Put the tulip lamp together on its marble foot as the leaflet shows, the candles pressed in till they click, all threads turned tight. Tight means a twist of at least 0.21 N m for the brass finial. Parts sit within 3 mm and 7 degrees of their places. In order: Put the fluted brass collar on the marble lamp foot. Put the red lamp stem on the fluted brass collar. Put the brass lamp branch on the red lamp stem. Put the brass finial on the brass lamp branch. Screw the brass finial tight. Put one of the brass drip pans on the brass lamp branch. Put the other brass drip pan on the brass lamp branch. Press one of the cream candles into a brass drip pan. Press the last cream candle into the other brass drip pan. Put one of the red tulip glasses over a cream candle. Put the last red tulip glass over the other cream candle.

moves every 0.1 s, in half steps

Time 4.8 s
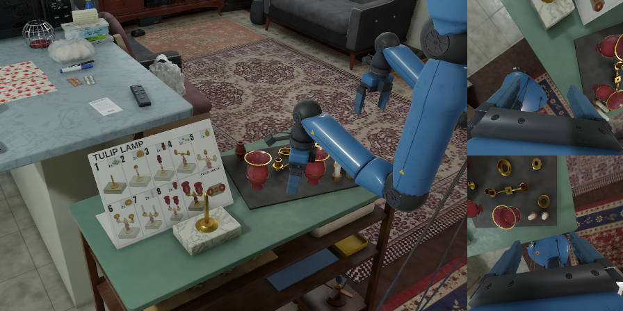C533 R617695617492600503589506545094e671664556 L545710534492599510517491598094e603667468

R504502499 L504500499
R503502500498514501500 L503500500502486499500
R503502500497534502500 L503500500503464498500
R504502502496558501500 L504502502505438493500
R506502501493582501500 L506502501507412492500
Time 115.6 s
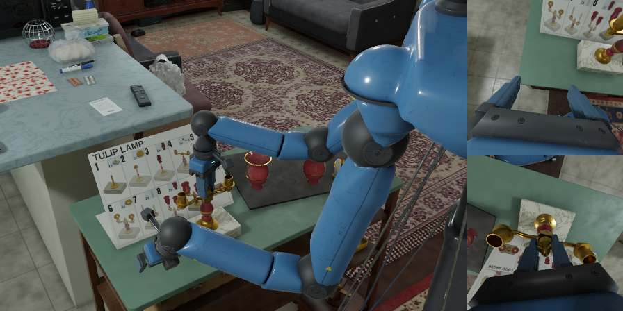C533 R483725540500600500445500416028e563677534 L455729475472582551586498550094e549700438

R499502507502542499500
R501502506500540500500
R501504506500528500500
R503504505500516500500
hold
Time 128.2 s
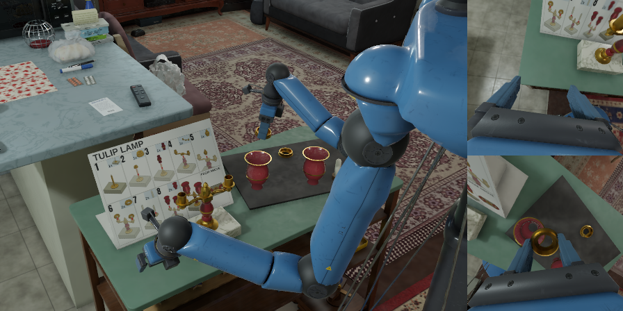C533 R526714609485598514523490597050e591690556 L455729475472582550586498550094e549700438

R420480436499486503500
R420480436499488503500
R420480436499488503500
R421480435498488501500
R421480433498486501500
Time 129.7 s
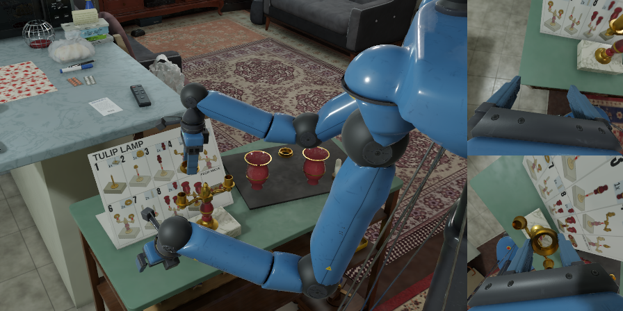C533 R470707544492600501473497596050e553667536 L455729475472582550586498550094e550700438

R475528421499478487500
R483534444498486492500
R492530468497492495500
R500516491
R502506504
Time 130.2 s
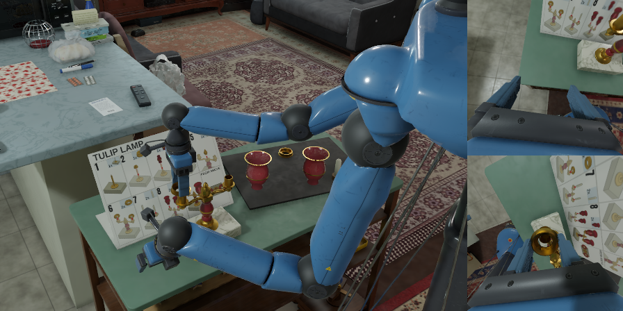C533 R465714529500600500461500592050e547658529 L455729475472582550586498550094e549700438

hold
R502502504
hold
hold
hold
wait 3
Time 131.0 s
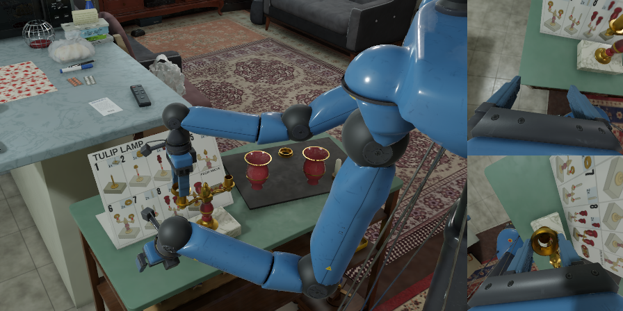C533 R465714530500600500461500592050e547658529 L455729475472582550586498550094e549700438

R503500501
R504500500
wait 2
R502502504
hold
R502512504
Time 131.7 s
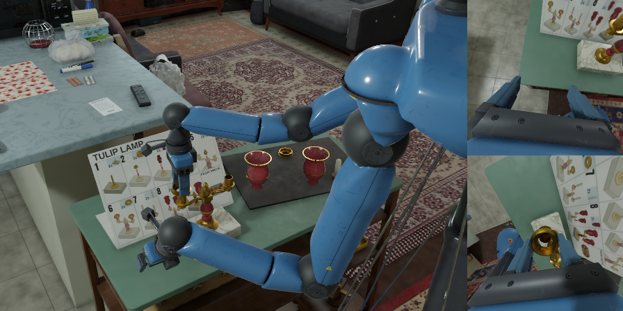C533 R466714529500600500461500592050e547658529 L455729475472582550586498550094e549700438

R503522503
R503526503
R501524502
R501522502
R503520503
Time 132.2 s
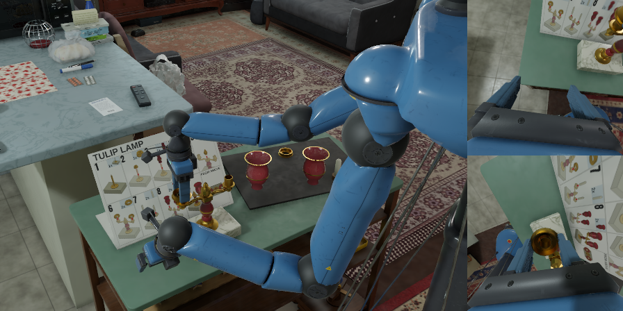C533 R466719529500600500461500592050e547658529 L455729475472582550586498550094e549700438

R503522503
R503522503
hold
hold
hold
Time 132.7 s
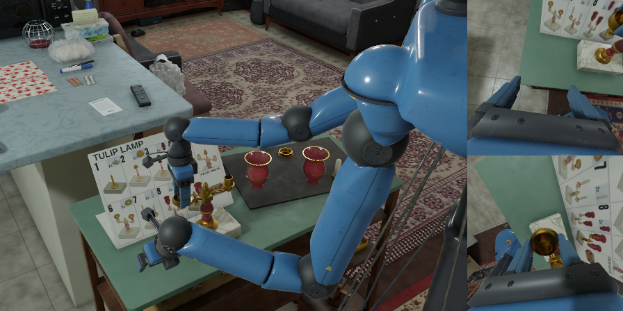C533 R466723529500600500461500592050e547658529 L455729475472582550586498550094e549700438

R503502503500498500522
hold
hold
hold
hold
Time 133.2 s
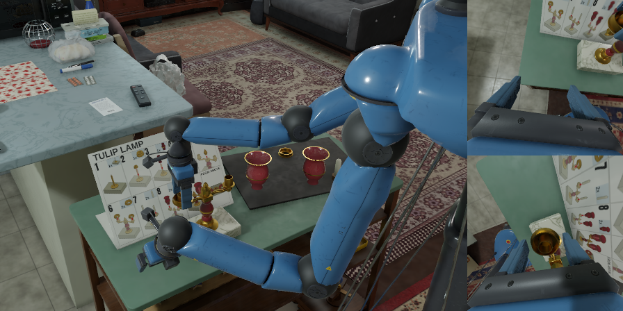C533 R466723529500600500460500592072e547658529 L455729475472582550586498550094e549700438

hold
R502492504
R502470504
R509458509500504504500
R522460523500508509500
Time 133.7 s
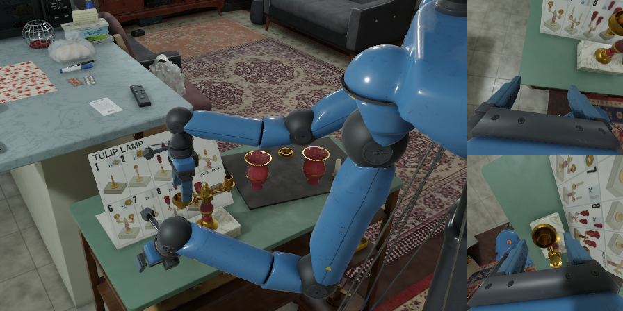C533 R467716530497600500462499593072e549661529 L455729475472582551586498550094e549700438

R533466533499508512500
R544466543499510516500
R554468554498516521500
R561470564499518522500
R566474571499518522500
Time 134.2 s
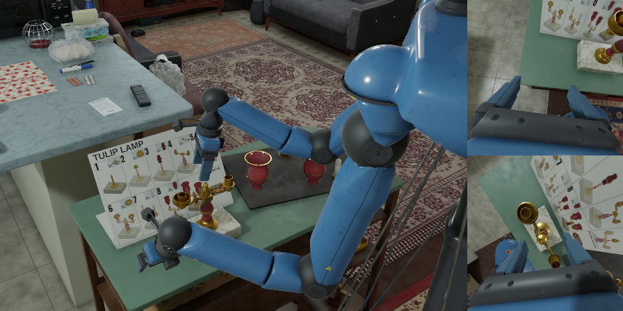C533 R481705544478598502475493597072e565679534 L455729475472582551586498550094e549700438

R567480579498520521500
R567486583500520520500
R565494587499518518500
R562502590500518515500
R561508593501520513500
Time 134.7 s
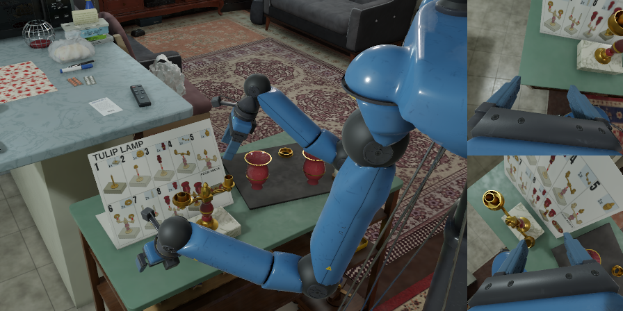C533 R499702566462592507495490599072e584691540 L455729475472582551586498550094e549700438

R559516594501518511500
R556522593500516509500
R554528594501518506500
R552534593500518504500
R549536592500516504500
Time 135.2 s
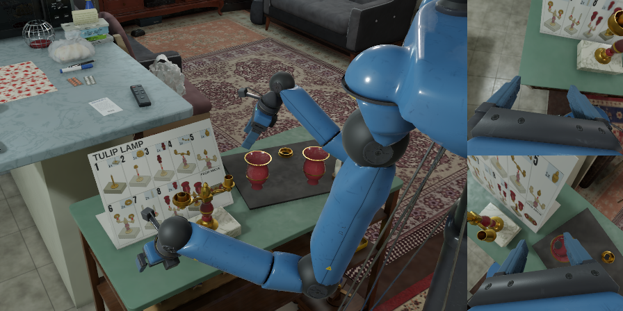C533 R515708591457589514512491599072e597696545 L455729475472582551586498550094e549700438

R549540592502516504500
R549542592502518504500
R548544590499518503500
R547548588499518503500
R546550589500518504500
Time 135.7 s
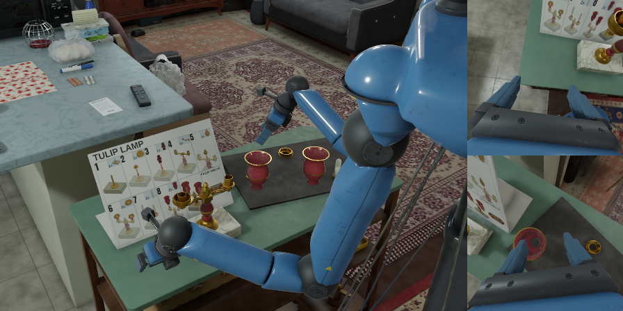C533 R528719615457588520528492596072e604697549 L455729475472582551586498550094e549700438

R547554586498518505500
R546558585497518503500
R543560584499520503500
R542562582497520503500
R541564580496520502500
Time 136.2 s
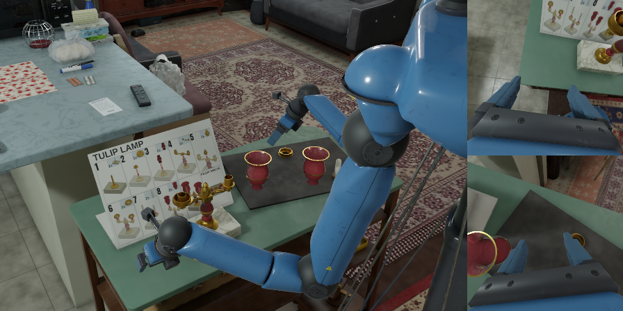C533 R541735637457587526545496589072e607695555 L455729475472582551586498550094e549700438

R541568580496520502500
R539566579497518503500
R535562572497516503500
R528552560498514501500
R519536542498510501500
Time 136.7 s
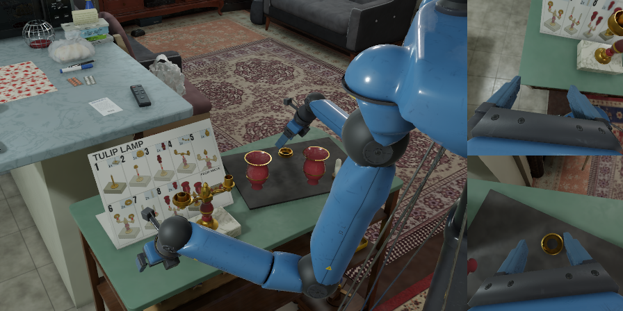C533 R551750655459587529559500581072e607690567 L455729475472582550586498550094e549700438

R508520523500506500500
R501510511
hold
hold
hold
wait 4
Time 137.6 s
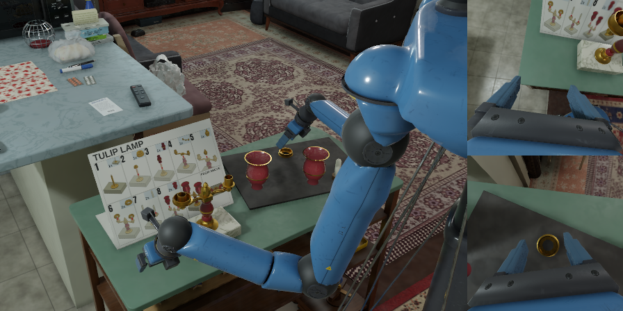C533 R552751656460586530560500580072e607689569 L455729475472582550586498550094e549700438

R496508506
R496510506
hold
hold
R498508505
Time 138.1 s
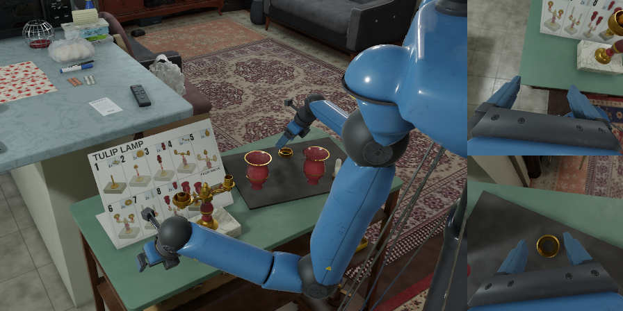C533 R552751657460586530560500580072e607689569 L455729475472582550586498550094e549700438

R500526504
R503544505
R501548506
R499544507
R498532505
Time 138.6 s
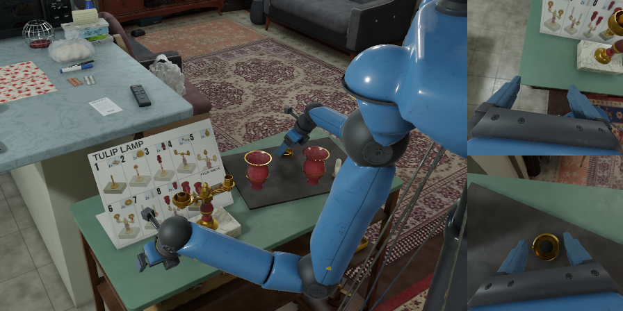C533 R552761657460587530560500580072e606687571 L455729475472582550586498550094e549700438

R500518504
hold
hold
R498508505
hold
hold
